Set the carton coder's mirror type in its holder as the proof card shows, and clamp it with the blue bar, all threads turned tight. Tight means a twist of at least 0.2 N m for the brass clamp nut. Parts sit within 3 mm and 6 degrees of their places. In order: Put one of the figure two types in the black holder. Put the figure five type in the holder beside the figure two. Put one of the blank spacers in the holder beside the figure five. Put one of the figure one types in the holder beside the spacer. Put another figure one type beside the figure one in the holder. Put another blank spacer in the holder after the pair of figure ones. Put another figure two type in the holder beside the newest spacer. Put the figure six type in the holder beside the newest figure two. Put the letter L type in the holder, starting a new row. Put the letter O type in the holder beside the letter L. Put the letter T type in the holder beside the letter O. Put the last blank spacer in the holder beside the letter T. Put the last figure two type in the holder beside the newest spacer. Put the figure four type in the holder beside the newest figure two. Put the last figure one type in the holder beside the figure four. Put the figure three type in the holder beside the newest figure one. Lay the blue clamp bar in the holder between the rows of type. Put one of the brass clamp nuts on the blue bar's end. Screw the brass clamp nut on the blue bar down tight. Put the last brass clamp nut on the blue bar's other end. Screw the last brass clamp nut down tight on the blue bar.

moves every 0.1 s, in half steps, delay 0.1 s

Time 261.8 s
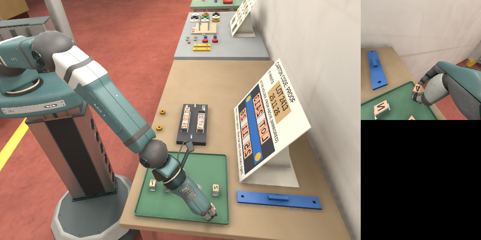C539 R516648342541589520544500410011t515528624i515564626m507544571e421549393

R497472509497492508500
R496478518493484515500
R495482522492480518500
R493484521494480519500
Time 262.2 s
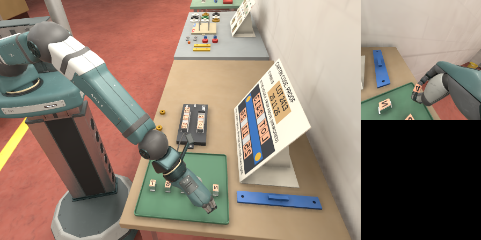C539 R515643344533592520550500414011t515528624i515564626m507544571e420544394

R492488523494478519500
R494494525493476521500
R496494526493474521500
R494494525493474521500
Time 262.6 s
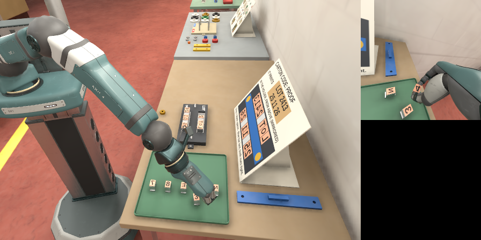C539 R513641349517597519563504423011t515528624i515564626m507544571e420541396

R491494527493474521500
R491494527494472519500
R493496527494472519500
R493496527496472520500
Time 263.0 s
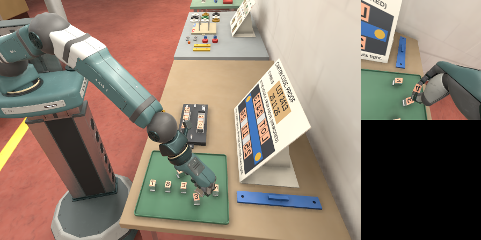C539 R510640354500599516576511436011t515528624i515564626m507544571e420540398

R493498527496472520500
R493498527496472518500
R493498527496472518500
R493498527496472518500
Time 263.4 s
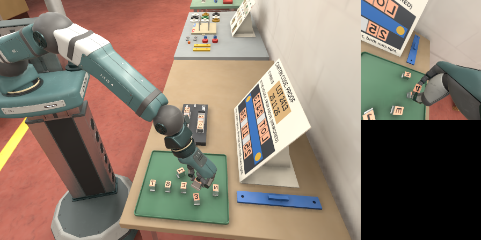C539 R508640359484598511585519452011t515528624i515564626m507544571e421540400

R493500527496472518500
R491500527497470516500
R491500527499470516500
R491498527499470516500
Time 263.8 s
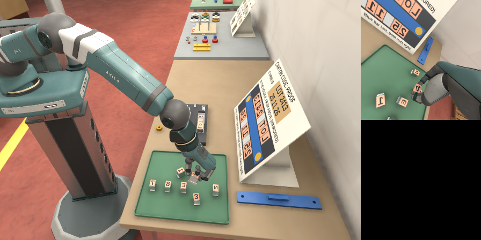C539 R506640364471595503591529470011t515528624i515564626m507544571e423541402

R491502527499470516500
R491502527499470515500
R491502527499470515500
R491502527501470515500
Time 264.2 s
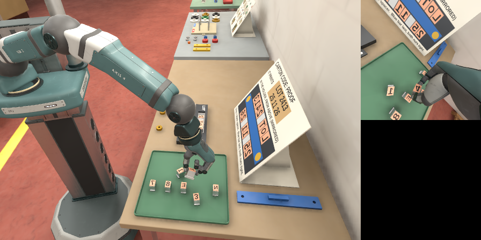C539 R504640370460592495591539490011t515528624i515564626m507544571e425543404

R491502527501470515500
R491502527501470515500
R489502526502470513500
R489504526502470513500
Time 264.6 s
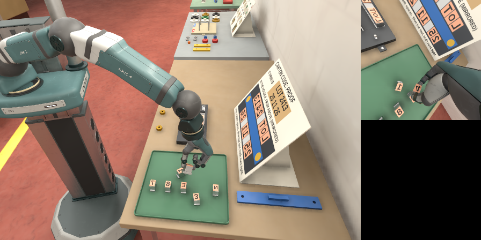C539 R502640375453587485587549509011t515528624i515564626m507544571e426545406

R489504526502470513500
R489504526502470513500
R489504526504468514500
R489504528504468514500
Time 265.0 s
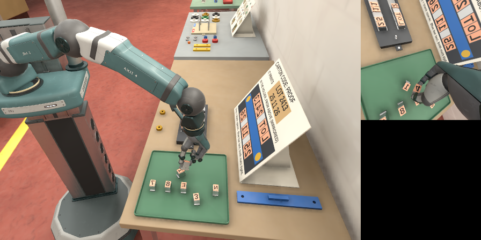C539 R499641380449583476578556528011t515528624i515564626m507544571e428547409

R489504526504470512500
R487504525504470512500
R487504525504470512500
R489504526506468513500
